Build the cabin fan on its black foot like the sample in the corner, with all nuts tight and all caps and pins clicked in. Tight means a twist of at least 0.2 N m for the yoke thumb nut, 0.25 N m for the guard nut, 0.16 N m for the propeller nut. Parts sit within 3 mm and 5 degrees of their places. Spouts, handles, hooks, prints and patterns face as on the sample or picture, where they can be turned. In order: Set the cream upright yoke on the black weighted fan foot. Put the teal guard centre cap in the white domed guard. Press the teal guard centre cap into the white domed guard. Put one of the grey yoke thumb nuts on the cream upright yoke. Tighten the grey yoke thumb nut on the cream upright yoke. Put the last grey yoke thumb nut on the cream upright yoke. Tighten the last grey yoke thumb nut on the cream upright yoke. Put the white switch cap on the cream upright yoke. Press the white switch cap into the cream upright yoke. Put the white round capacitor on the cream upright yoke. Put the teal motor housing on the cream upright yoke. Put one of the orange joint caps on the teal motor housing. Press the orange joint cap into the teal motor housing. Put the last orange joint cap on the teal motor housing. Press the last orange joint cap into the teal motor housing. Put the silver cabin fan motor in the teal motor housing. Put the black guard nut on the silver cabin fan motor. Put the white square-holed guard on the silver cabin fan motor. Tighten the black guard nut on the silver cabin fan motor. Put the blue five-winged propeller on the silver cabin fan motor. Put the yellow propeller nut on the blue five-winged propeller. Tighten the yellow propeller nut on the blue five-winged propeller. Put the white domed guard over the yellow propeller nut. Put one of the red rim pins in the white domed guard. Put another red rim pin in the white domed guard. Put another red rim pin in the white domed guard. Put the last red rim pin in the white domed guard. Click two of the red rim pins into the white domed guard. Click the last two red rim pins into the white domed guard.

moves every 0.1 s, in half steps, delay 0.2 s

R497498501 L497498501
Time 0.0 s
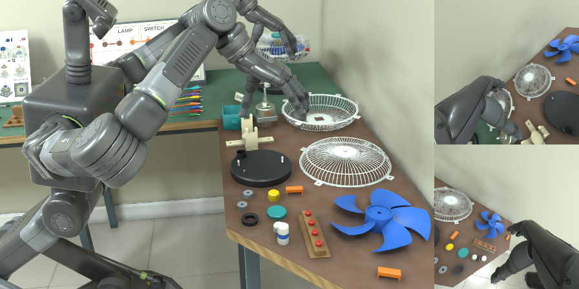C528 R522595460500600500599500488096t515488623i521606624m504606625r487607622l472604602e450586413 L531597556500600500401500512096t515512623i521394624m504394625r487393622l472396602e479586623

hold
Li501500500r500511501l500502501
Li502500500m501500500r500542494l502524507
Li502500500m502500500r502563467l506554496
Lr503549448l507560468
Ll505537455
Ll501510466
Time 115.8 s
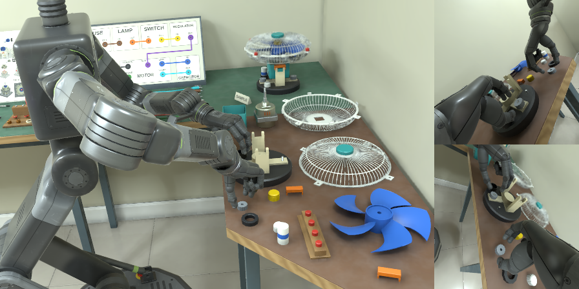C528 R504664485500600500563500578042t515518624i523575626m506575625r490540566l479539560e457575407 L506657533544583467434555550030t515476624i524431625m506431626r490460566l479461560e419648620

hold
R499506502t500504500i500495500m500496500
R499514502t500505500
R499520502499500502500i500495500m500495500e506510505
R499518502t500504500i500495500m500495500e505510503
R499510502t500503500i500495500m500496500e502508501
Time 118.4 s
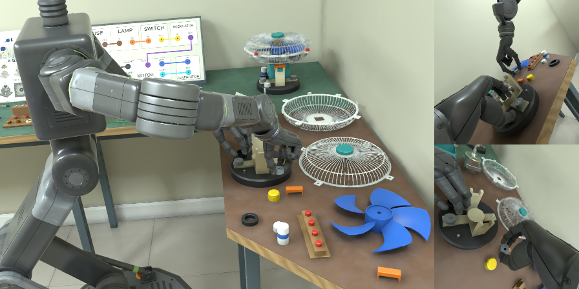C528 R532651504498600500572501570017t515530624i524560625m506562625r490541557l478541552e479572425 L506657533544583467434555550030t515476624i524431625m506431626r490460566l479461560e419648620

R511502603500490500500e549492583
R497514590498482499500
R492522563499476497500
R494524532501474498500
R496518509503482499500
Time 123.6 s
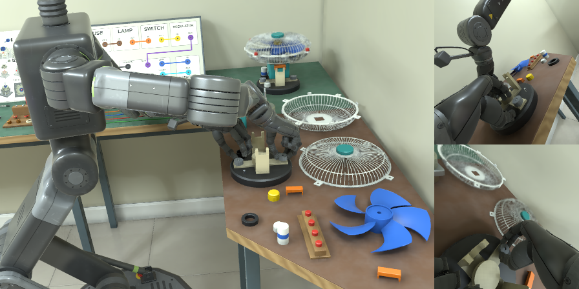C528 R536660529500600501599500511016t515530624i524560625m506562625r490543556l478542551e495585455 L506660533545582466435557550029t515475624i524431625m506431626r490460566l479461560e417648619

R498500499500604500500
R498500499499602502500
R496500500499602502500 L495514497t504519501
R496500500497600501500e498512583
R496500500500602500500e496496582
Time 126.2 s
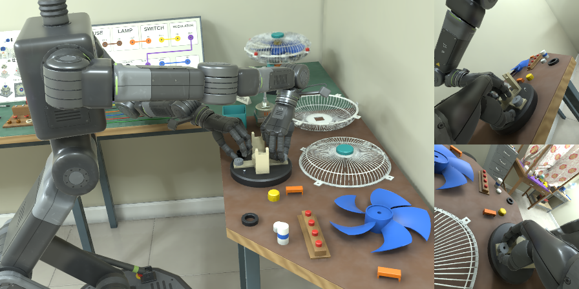C528 R535660529500600499461500408022t516527624i524565626m506564625r490543556l478542551e495592498 L506660533545582466435557550029t515475624i524431625m506431626r490460566l479461560e417648619

R501498498500398500500
R498498499500398500500 L495514497
R498498499500398500500i500502500m500501500r500499502l500499501
R498496499500398500500t499501500m500501500r500498506l500500503
R498498499500400500500m500501500r500499504l500499503 Lt504517502
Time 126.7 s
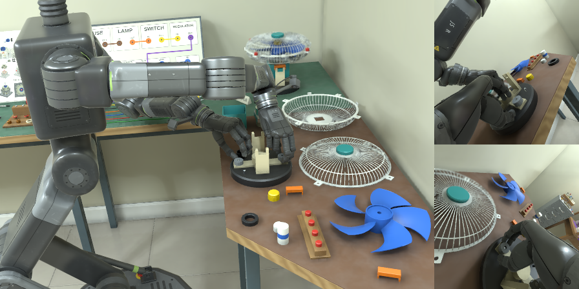C528 R536660529500600500551500414027t516524624i524567625m506567625r490542556l478542551e498583482 L506660533545582466435557550029t515475624i524431625m506431626r490460566l479461560e417648619

R498498499502400501500r500499503l501498506
R498498499502400501500r500499505
R498498499500398500500m500501500l500500503
R498498499500400500500r500500504l500500502
R501498498502398501500
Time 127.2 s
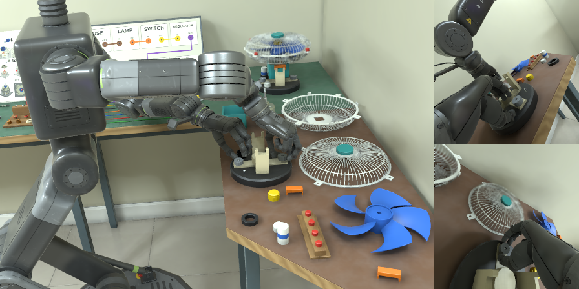C528 R535660529500600500599500488028t515525624i524568625m506568625r490540564l478539558e497576463 L506660533545582466435557550029t515475624i524431625m506431626r490460566l479461560e417648619

R501498498502398501500e484474446
R501498498503414499500
R502496501503440499500 L496516500t505517501
R502498501502460501500
R500498500500466500500
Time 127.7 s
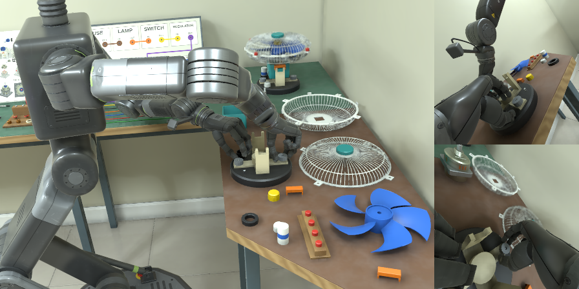C528 R535660529500600500578500563028t515525624i524568625m506569625r490540566l478539559e493570451 L506660533545582466435557550029t515475624i524431625m506431626r490460566l479461560e417648620

R500498500500468500500
R497498501500468500500 L495514497
R499496502500474500500
R502496501500486500500
hold
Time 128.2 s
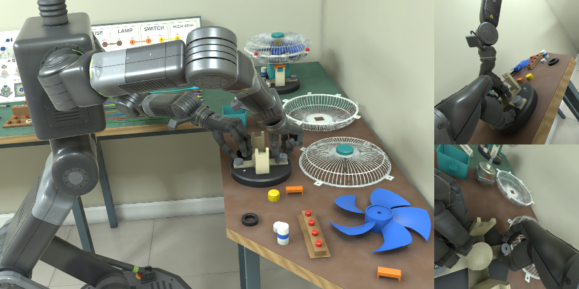C528 R535660529500600500557500582028t515525624i524568625m506569625r490540566l478539559e494562456 L506660533545582466434557550029t515475624i524431625m506431626r490460566l479461560e417648619

Lt504517502
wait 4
R500500500 Lt504517502
hold
hold
R498498499 Lt503517501
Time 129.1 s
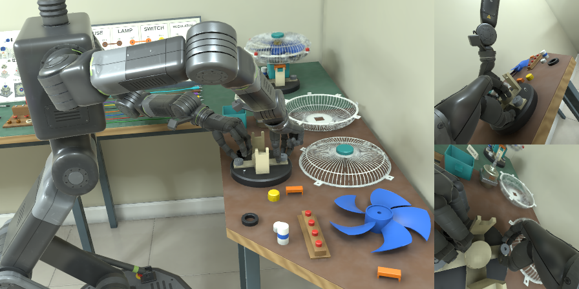C528 R536660529499600500555500583028t515525624i524568625m506569625r490540566l478539559e494562456 L506660533545582466434557550029t515475624i524431625m506431626r490460566l479461560e417648619

hold
Rt500503500i500498500m500499500 L496514498
R498496499t500505500i500496500m500496500e499504493
R499494497t500505500i500496500e497508483
Rt500500499i500495500m500496500
R498496499t500499499i500495500m500496500
R497498501500512500500t500499500i500500499m500495500e499500497 Lt503516501
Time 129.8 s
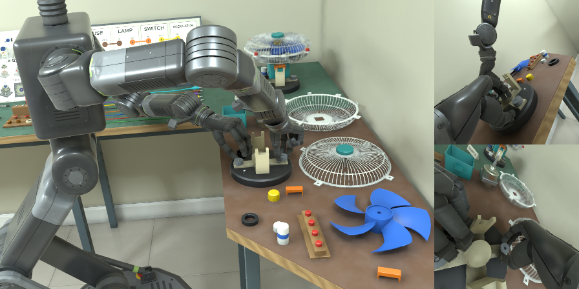C528 R536660529499600500555500583021t515528625i524564626m506565625r490540566l478539559e493564454 L506659533545582466434557550030t515476624i524431625m506431626r490460566l479461560e417648619

R496498500500526500500t500504499i499498499m500499499e499518484
R496498498500532500500t501512497i499495498m500496497r500500498l501500498e498538472 Le495506497
R499498497500534500500t502519495i499491498m500493497r500500497e497548470 Lt502516502
R500498500500536500500t502515496m500492497r500500497l501500497e498548477
R500498500498540499500t501511497i499493498m500493497r500500497
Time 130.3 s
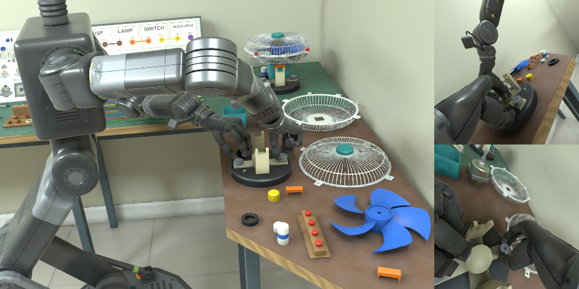C528 R535660529499600500571501570017t515531623i524563625m506564625r490540564l479539558e493570450 L506660533545582466434557550029t515475624i524431625m506431626r490460566l479461560e417648619

R500498500498562499500r500500497l500500498 L496514500
R500498500500586500500r500500497l500500498
R501498498501600498500m499494498r500500497l500501498
R499498497498602499500t502513496i498493498m499493498l500501498
R499498497498602499500r500501497l500501498
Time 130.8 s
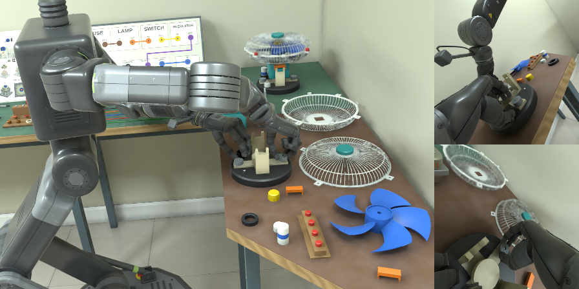C528 R535660529499600501599500515017t515531624i524562625m506564625r490540560l479540554e495579454 L506660533545582466434557550029t514475624i524431625m506431626r490460566l479461560e417649619

R499498497498604499500l500501498
R499498497498602499500m500494498e509512588
R499498497497602501500r499501499l500501499
R499498497500602500500
R497498496500602500500 Lt502516501
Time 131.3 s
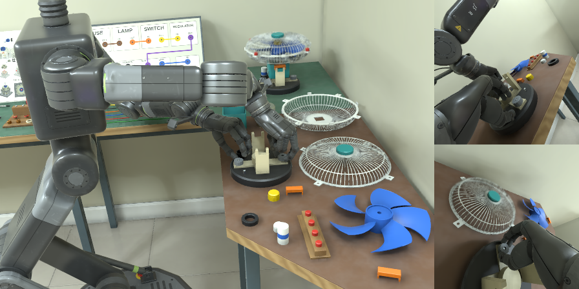C528 R536660529500600500572500430017t515530624i523562625m506563625r490541557l478541552e498583475 L506660533545582466434557550029t515475624i524431625m506431626r490460566l479461560e417649619

R497498496500602500500t501516495i499492497m500494497r500502499
R496498498499600502500t501517495i499491497 Lt502517501
R496498498499600502500t501518494m500493497e486514566
R496498498500600500500
R498498499498600499500
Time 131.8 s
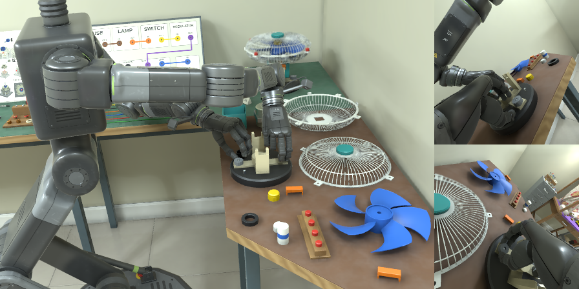C528 R536660529500600500487500401017t515530624i524562625m506562624r490543556l478542551e496591493 L506660533545582466434557550029t515475624i524431625m506431626r490460566l479461560e417649619

R496498498500594500500
R496498498500562500500
hold
hold
hold
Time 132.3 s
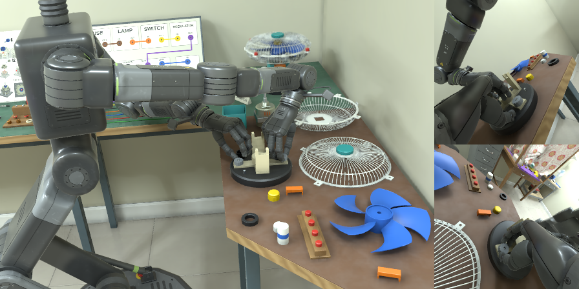C528 R536660529500600500430500428017t515530624i524561625m506562624r490543556l478542551e493594504 L506660533545582466434557550029t515475624i524431625m506431626r490460566l479461560e417648619

R496498498500500500500
hold
Rm500495498 Lt501516501
hold
Rt501511497i499495499m500497499
Rt500502500i500499500m500499500
R498498499501482498500t500499500i500501500m500501500
R498498499501444498500t500499500i500502500m500502500 L496514500
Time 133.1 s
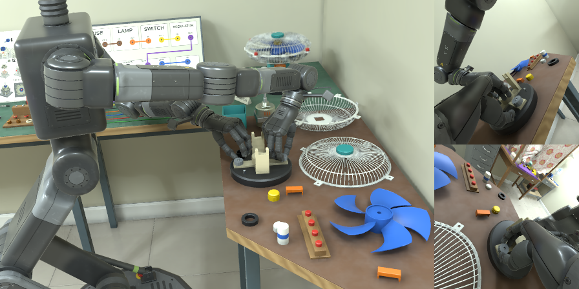C528 R536660529500600499430499429017t515529624i524561625m506562625r490543556l478542551e493594504 L506660533545582466434557550029t515475624i524431625m506431626r490460566l479461560e417648619

R500498500503412499500t499499500i500502500m500503500 Lt502516502
R501498498500398500500t499498500i500502500m500503500
R501498498500398500500i500502500
R499498497500398500500i500503500m500502500r500499502l500499501
R499498497500398500500m500502500r500496503l500500503 L496514498t502517502
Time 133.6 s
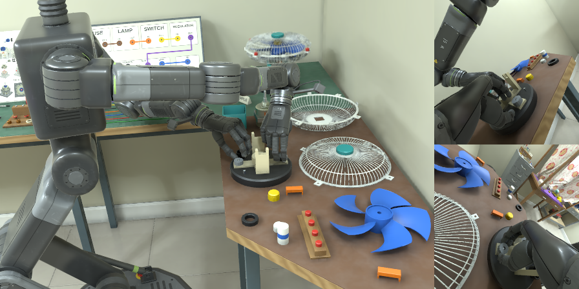C528 R535660529500600500485500401024t515526624i524565625m506565625r490543556l478542551e497589492 L506660533545582466434557550028t515474624i524431625m506431626r490460566l479461560e417648619

R498498499500400500500i499502500r500499505l500499504
R498498499502400501500r500499503
R498498499502398501500r500501505l501497504
R498498499500398500500l501498503
R498498499500400500500r500501503l501499503 Lt502518502
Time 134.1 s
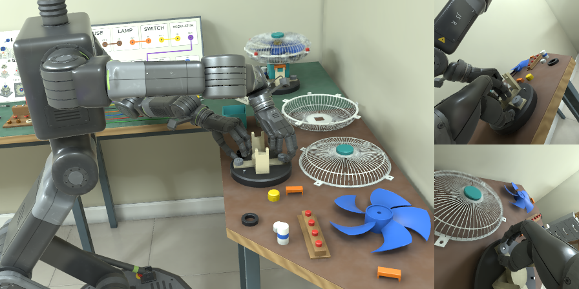C528 R536660529500600500570500428027t515525624i524568625m506568625r490541561l478541555e498580475 L506660533545582466434557550028t514474624i524431625m506431626r490460566l479461560e417648619

R500498500500400500500r500500502
R500498500502400501500
R500498500502398501500r500499501l500500501
R499500497502398501500r500499501e483476443
R500498500503408499500 Lt503518501
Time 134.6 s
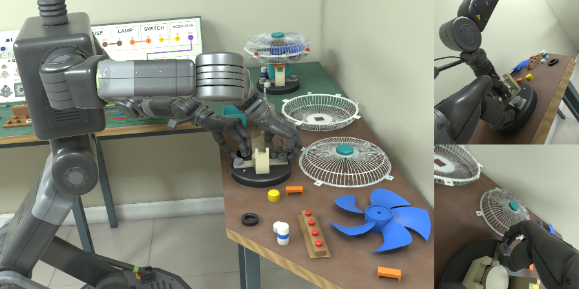C528 R535660529499600500599501512027t515525624i523568625m506568625r490541565l479539559e495575455 L506659533545582466434557550029t514475625i524431625m506431626r490460566l479461560e417648619

R502496501503434499500
R502498501500458500500 L497516501
R502498501500466500500
R499498502500466500500
R500498500500466500500 L496514500
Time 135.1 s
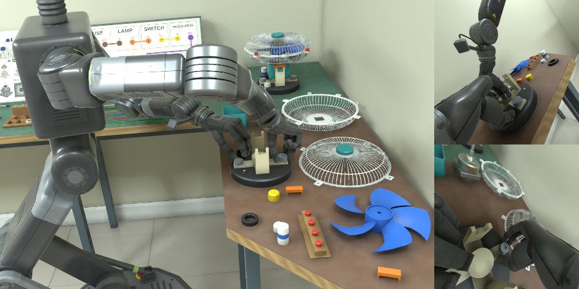C528 R535660529500600500572500569027t515525624i523568625m506568625r490540566l479539560e493568451 L506659533545582466434557550029t514475624i524431625m506431626r490460566l479461560e417648619

R502496501500472500500
R502498501500486500500
hold
Lt502518501
hold
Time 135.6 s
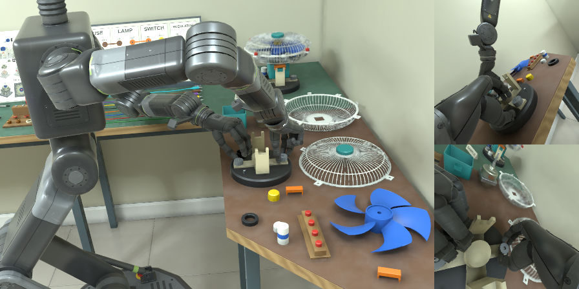C528 R536660529500600500556500583027t515525624i523568625m506568625r490540566l479539560e494562456 L506659533545582466434557550029t515475624i524431625m506431626r490460566l479461560e417648619

Rt500502500i500499500m500499500
Rt500505500i500495500m500496500
hold
Rt500504500i500495500m500496500
Rt500501500i500499500m500499500
Rt501509498i499496499m500497499r500500499l500500499 Lt502517501
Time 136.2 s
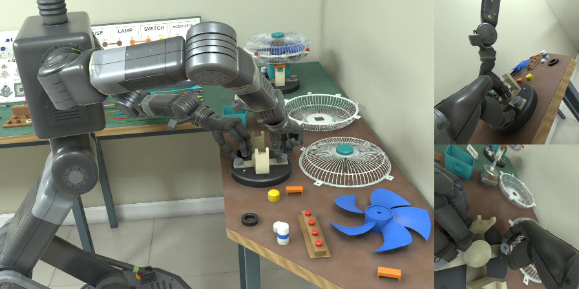C528 R535660529500600500556500583020t515529625i524564626m506565625r490540566l479539560e494562456 L506659533545582466434557550029t515475624i524431625m506431626r490460566l479461560e417648619

Rt501517495i499493497m500493497r500500497l501500497
Rt502520493i499491496m499491496
Rt501518494i499491497r500500497l501501497 Lt502517501
R500496500t501519494i498490498m500490497r500500497l501501497 L496514500
Rt501518494r500500497
R500498500500510500500i498490497r500500497l500500498e499506493
R498498499500522500500
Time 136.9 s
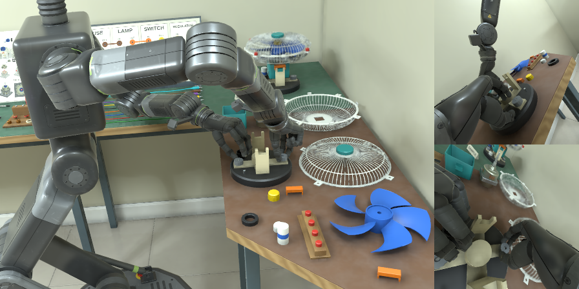C528 R535660529499600500556500583017t516531624i524563625m506564625r490540561l479540555e493562456 L506660533545582466434557550029t514475624i524431625m506431626r490460566l479461560e417648619

R498498499500530500500m499491496r500501497l500500498
R500498500500534500500
R500498500500534500500
R500498500500534500500r499501499l500501499
R500498500500550500500
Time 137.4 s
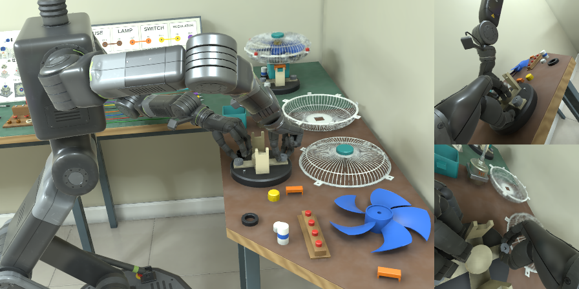C528 R535660529499600500573500569017t514531624i524563625m506563625r491541557l479540552e493568451 L506660533545582466434557550029t514475624i524431625m506431626r490460566l479461560e417648619

R500498500498578499500
R500498500498596499500r500501499l500501499e515524547
R501498498500600500500
R501498498500602500500
R499498497498604499500
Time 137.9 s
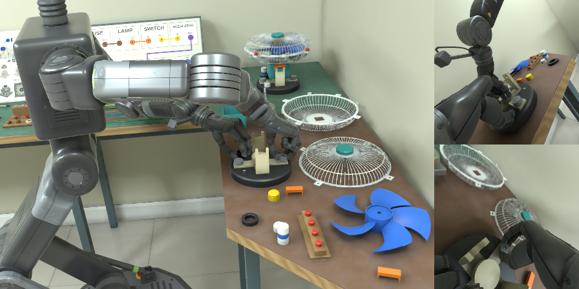C528 R535660529499600500599501514017t514531624i524562625m506563625r490542556l478541551e496575458 L506660533545582466434557550029t514475624i524431625m506431626r490460566l479461560e417648619

R499498497498604499500 L496514500
R499498497498602499500
R499498497497602501500 Lt502517502
R497498496497602501500
R497498496500602500500
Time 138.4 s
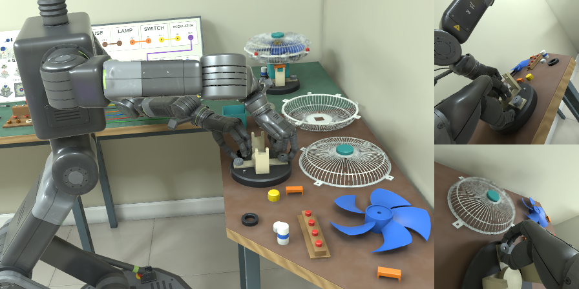C528 R536660529500600501571500429017t514531624i523562625m506563625r490542556l478542551e498582478 L506660533545582466434557550029t515475624i524431625m506431626r490460566l479461560e417648619

R497498496500600500500
R497496496499602502500
R497498496499602502500t503519493r500501500
R496498498500600500500
R496496498498600499500
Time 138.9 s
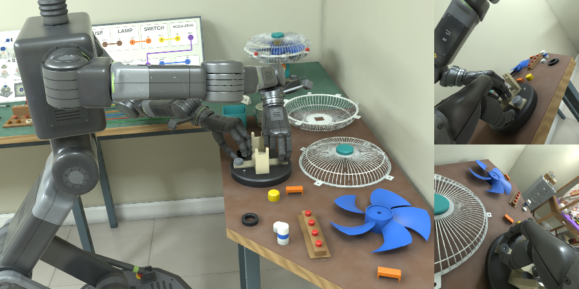C528 R536660529500600500485500401017t515531624i524562625m506563625r490542556l478542551e496591495 L506660533545582466434557550029t515475624i524431625m506431626r490460566l479461560e417648619

R496498498500576500500
R496498498500536500500
hold
hold
R496498498500500500500
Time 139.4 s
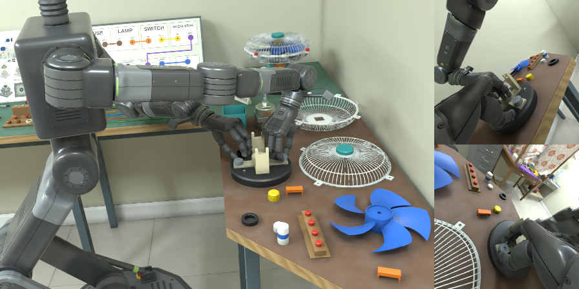C528 R536660529500600500430500428017t515530624i523562625m506562624r490543556l478542551e493594504 L506660533545582466434557550029t515475624i524431625m506431626r490460566l479461560e417648619

hold
hold
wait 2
Rt501512497i499496499m500497499
R498496499501490498500t500501500i500499500m500499500
R498496499501456498500t500499500i500501500m500501500
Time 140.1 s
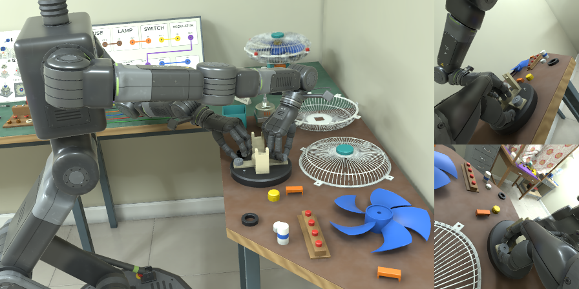C528 R536660529500600499430499429017t516529624i523562625m506561624r490543556l478542551e493594504 L506660533545582466434557550029t515475624i524431625m506431626r490460566l479461560e417648619

R498498499501420498500t500499500i500501500m500502500 Lt501518501
R501498498502400501500t499499500i500502500m500502500
R501498498500398500500t499498500i500502500m500503500
R501498498500398500500
R498498499500398500500
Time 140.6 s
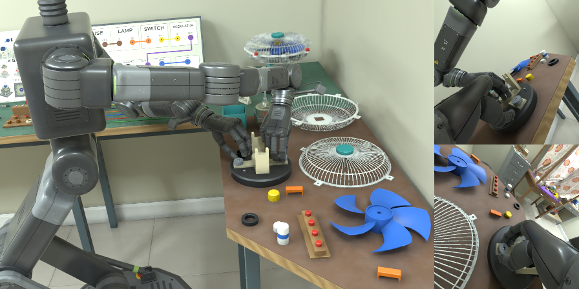C528 R536660529500600500479500402022t516527625i524564625m506564625r490543556l478542551e496590493 L506660533545582466434557550028t514474624i524431625m506431626r490460566l479461560e417648619

R498498499500398500500i500502500m500502500r500498503l500499504
R498498499502400501500i500502500r500497504l500499503
R498498499502400501500i500502500m500502501r500498506l501498505
R498498499500398500500l500500503
R497498501500398500500l500500503 Lt502518502
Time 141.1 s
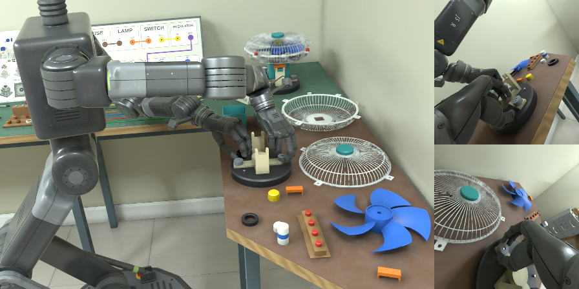C528 R536660529500600500565500424027t516525624i524567625m506567625r490541559l478540554e498581476 L506660533545582466434557550029t514475624i524431625m506431626r490460566l479461560e417648619

R497498501500400500500r500500502l500500502
R500498500502400501500r500500502
R500498500502400501500r500500502l500500501
R500498500502398501500r500500502l500500501e483476439
R498498499502402501500
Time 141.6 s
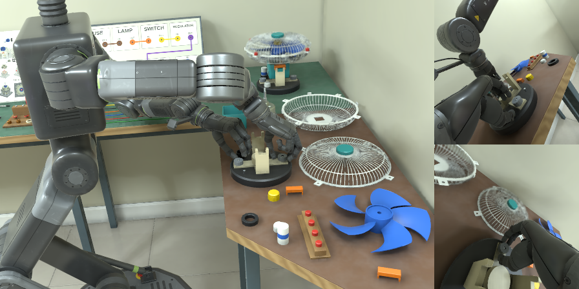C528 R535660529499600500600501507028t516525624i524568625m506568626r490540564l478540558e495575456 L506660533545582466434557550029t514475624i524431625m506431626r490460566l479461560e417648619

R501496498503426499500
R502498501503452499500l501500501
R501498503500464500500
R501498503500466500500l501499501
R500498500500466500500
